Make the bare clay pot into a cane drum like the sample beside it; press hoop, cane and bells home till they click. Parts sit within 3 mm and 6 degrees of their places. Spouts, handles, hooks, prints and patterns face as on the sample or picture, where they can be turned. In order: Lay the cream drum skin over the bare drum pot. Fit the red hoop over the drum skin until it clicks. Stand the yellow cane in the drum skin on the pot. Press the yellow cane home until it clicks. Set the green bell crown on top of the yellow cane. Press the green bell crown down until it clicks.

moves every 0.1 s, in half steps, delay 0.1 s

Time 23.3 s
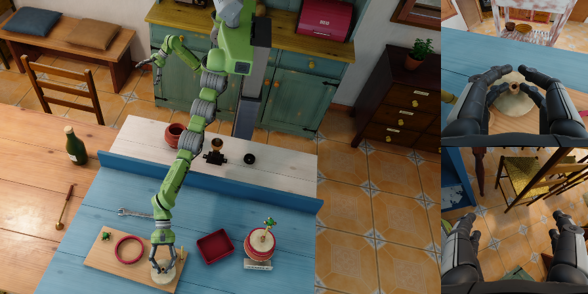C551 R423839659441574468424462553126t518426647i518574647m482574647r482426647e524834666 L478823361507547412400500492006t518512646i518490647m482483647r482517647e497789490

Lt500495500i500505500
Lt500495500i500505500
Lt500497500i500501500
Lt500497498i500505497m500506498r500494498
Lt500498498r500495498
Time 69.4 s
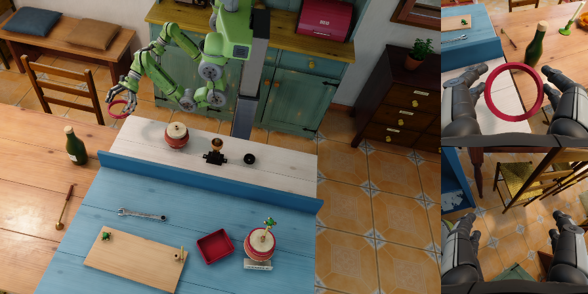C551 R425820661441575469424463554126t518426647i518574647m482574647r482426647e526815667 L410792541457559431416500553090t518553646i518447647m482440645r482560645e495805572

B436505500
B434505499
B433505499
B434506500
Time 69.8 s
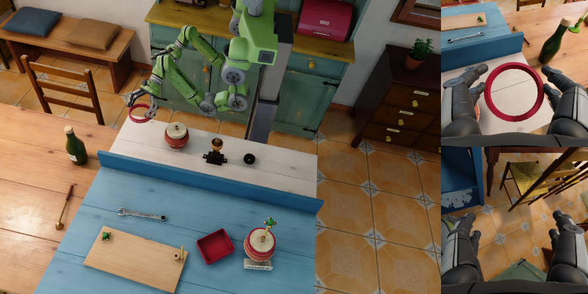C551 R451820656441574469425462554126t518426647i518574647m482574647r482426647e552815662 L437791536457559432416500554090t518553646i518447647m482440645r482560645e521805568

B436506500
B441505500
B448504500
B457504500
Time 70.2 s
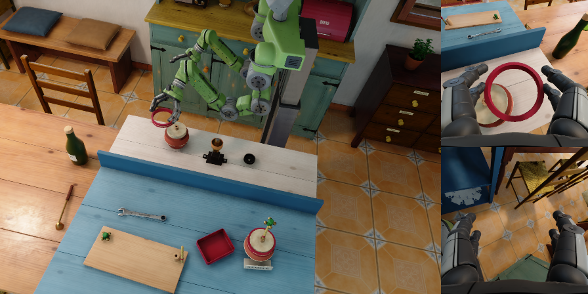C551 R481820650441574469425462554126t518426647i518574647m482574647r482426647e584815656 L467791530456559432416500554090t518553646i518447647m482440645r482560645e553805561

B467503499
B478502500
B489501500
hold
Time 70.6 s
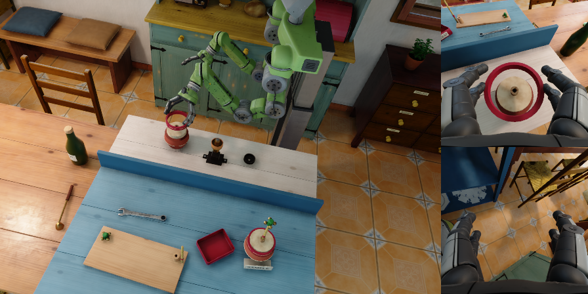C551 R494820648440574469425462554126t518426647i518574647m482574647r482426647e593815654 L479791528456558432416500554090t518553646i518447647m482440645r482560645e563805559

hold
hold
hold
hold
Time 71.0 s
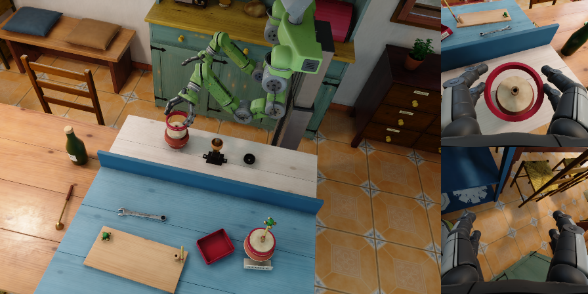C551 R493820648441575469425463554126t518426647i518574647m482574647r482426647e594815653 L478792528457559432416500554090t518553646i518447647m482440645r482560645e563805559

hold
hold
hold
hold
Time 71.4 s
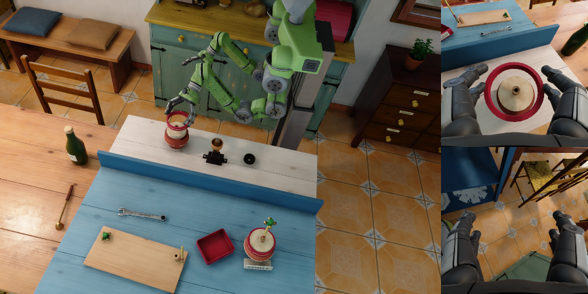C551 R494820648441574469425462554126t518426647i518574647m482574647r482426647e594815653 L479791528456559432416500554090t518553646i518447647m482440645r482560645e563805559

hold
hold
L499514498
L495532498
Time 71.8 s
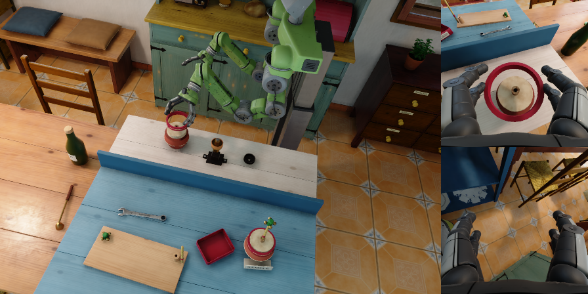C551 R493820648441574469425463554126t518426647i518574647m482574647r482426647e594815653 L479792528456559432416500554090t518553646i518447647m482440645r482560645e564806559

L493542498
L493542498
L497536499
L502528499
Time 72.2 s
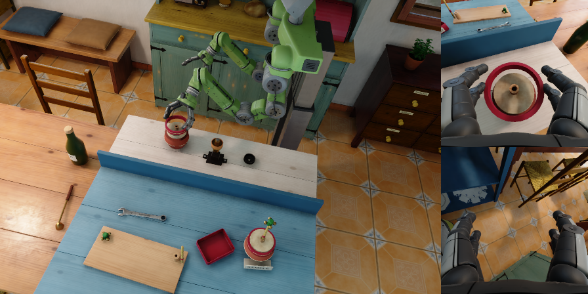C551 R493820648441574469425463554126t518426647i518574647m482574647r482426647e594815653 L477800527457559432416500554090t518553646i518447647m482440645r482560645e565808559

L502526499
L502530499
L502530499
L502530499
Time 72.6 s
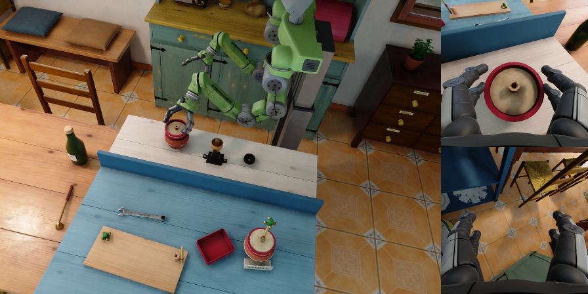C551 R493820648441574469425462554126t518426647i518574647m482574647r482426647e594815653 L477806527457559432416500554090t518553646i518447647m482440645r482560645e568811558

L501526497
L499526498
L499534496
L496540495
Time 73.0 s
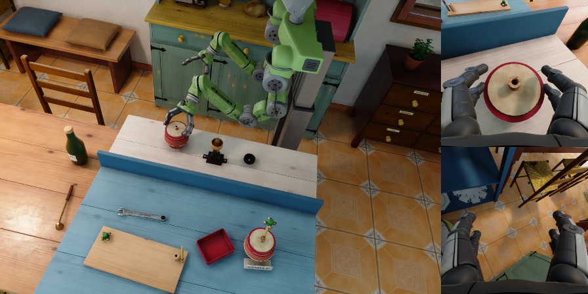C551 R494820648441574469425462554126t518426647i518574647m482574647r482426647e594814653 L477810527456557431416500554090t518553646i518447647m482440645r482560645e570812558

L496542495
hold
hold
L499520496
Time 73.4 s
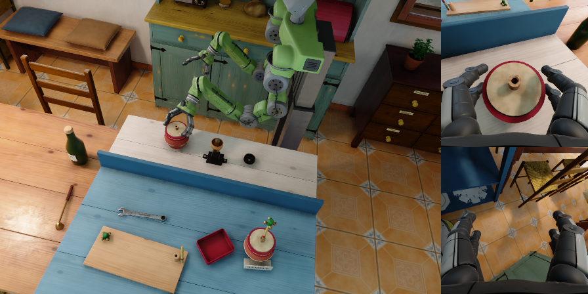C551 R494820649441574469425462554126t518426647i518574647m482574647r482426647e594815653 L477811527455557431416499554090t518553646i518447647m482440645r482560645e570813558

L501508497
L502498499
L502490499
L502488499
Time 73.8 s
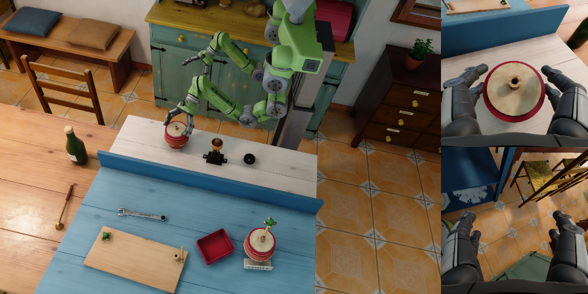C551 R493820648441574469425463554126t518426647i518574647m482574647r482426647e594815653 L477810527456559432416500554090t518553646i518447647m482440645r482560645e570812558

hold
hold
hold
hold
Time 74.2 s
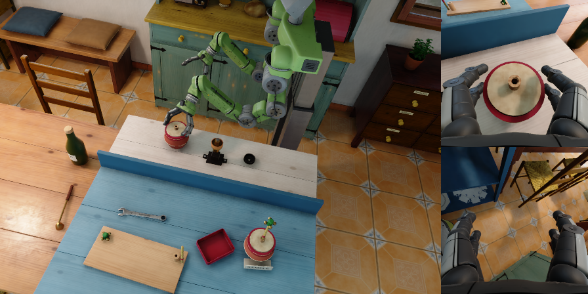C551 R493820648441574469425463554126t518426647i518574647m482574647r482426647e594815653 L477810527457559432416500554090t518553646i518447647m482440645r482560645e569812558

hold
L503502501
L503506501
L503504501
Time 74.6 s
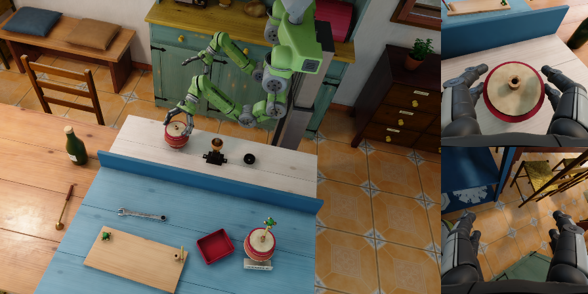C551 R493820648441574469425463554126t518426647i518574647m482574647r482426647e594815653 L477810527456559432416500554090t518553646i518447647m482440645r482560645e569812558

hold
hold
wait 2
Lt500509500i500491500m500517503r500483503
Lt500504503i500496502m500495501r500505501
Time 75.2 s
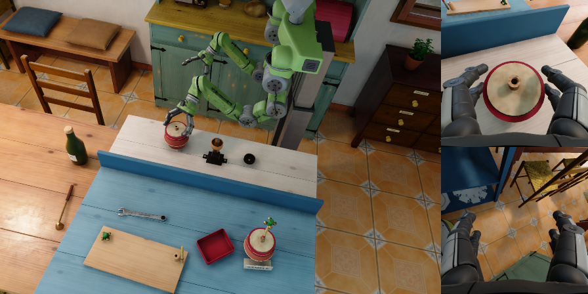C551 R493820648441574469425462554126t518426647i518574647m482574647r482426647e594815653 L477810527456558432416500554090t518553646i518447647m482440645r482560645e570812558

Lt500503502i500496501m500496501r500504501
Lt500503502i500496501m500496501r500505501
L502500499t500507500i500494500m500494500r500507500
Lt500508500m500494500r500506500
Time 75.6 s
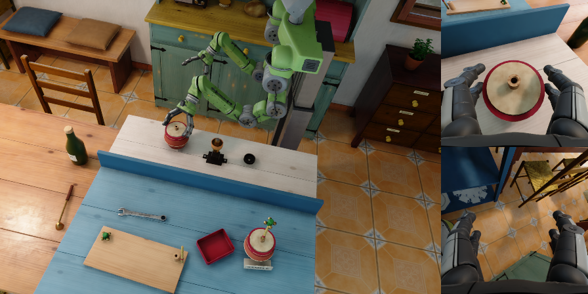C551 R493820648441574469425463554126t518426647i518574647m482574647r482426647e594815653 L477811527456559432416500554101t518559649i518441648m482435646r482564647e570812558

Lt500509499i500494500m500494499r500507499
Lt500509498i500494500m500494499r500507499
Lt500507498i500494499m500494499r500507498
Li500493499m500494499r500506498
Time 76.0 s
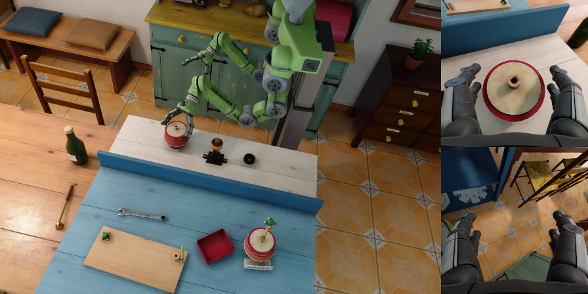C551 R493820648441574469425462554126t518426647i518574647m482574647r482426647e594815653 L477811527456559432416500554121t518570648i518433648m482428646r482573646e570812558

Lm500495499r500504499
hold
L502494499
L502476495
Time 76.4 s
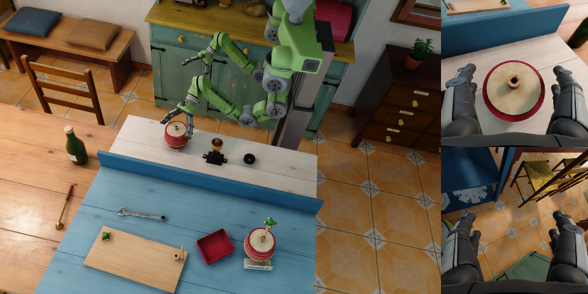C551 R493820648441574469425463554126t518426647i518574647m482574647r482426647e594815653 L477811527457559432416500554126t518574646i518426647m482421644r482579644e570812558

L504454488
L506438468498496501500
L508430444496494501500
L511436422495492504500
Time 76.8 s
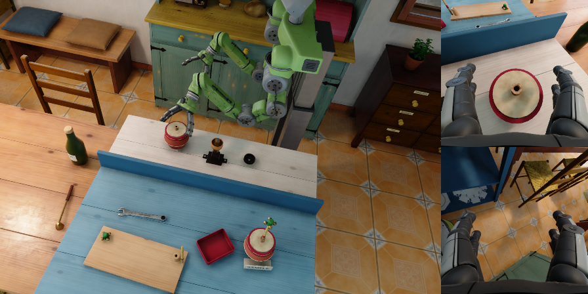C551 R493820648441574469425463554126t518426647i518574647m482574647r482426647e594815653 L477802524457558431415500553126t518574646i518426647m482420644r482579644e567810557

L515446408495490504500
L517452401494488502500
L518454399492488503500
L520464398492490503500
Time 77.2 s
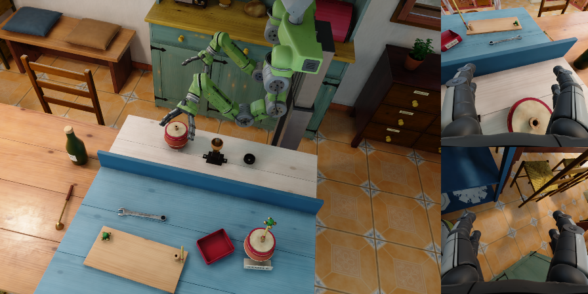C551 R493820648441574469425462554126t518426647i518574647m482574647r482426647e594815653 L480790505461555426412500547126t518574646i518426647m482420644r482579644e562806553

L522472397495492504500
L525480394497494503500
L528490393496494501500
L531500394
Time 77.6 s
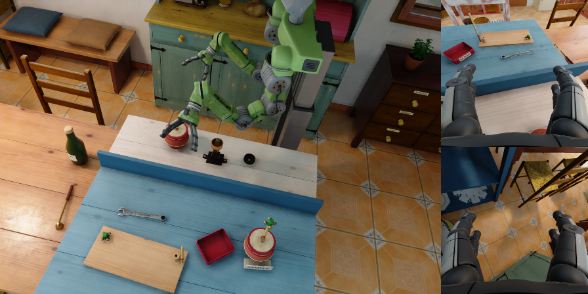C551 R493820648441574469425463554126t518426647i518574647m482574647r482426647e594815653 L484784483465552422409500542126t518574646i518426647m482420644r482579644e560805546

L534508395
L534514395
L536522396
L537526398
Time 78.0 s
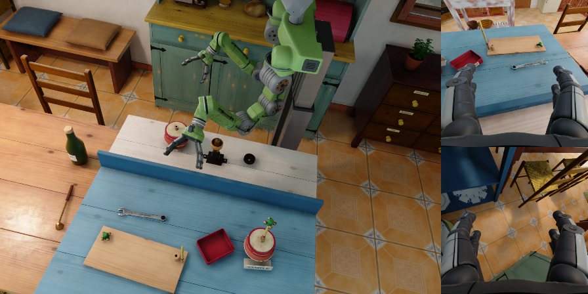C551 R493820648441574469425463554126t518426647i518574647m482574647r482426647e594815653 L491785460466551421408501540126t518574646i518426647m482420644r482579644e561805538

L537528400500502500500
L536530401
L535532399500502500500
L533532400
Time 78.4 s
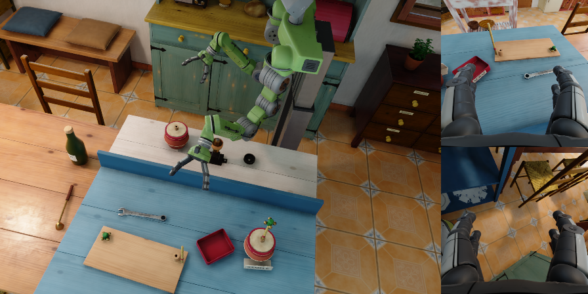C551 R493820648441574469425462554126t518426647i518574647m482574647r482426647e594815653 L498791438466552422409501541126t518574646i518426647m482420644r482579644e564806529

L531534400
L527538400
L518540400499498503500
L505546403497494503500
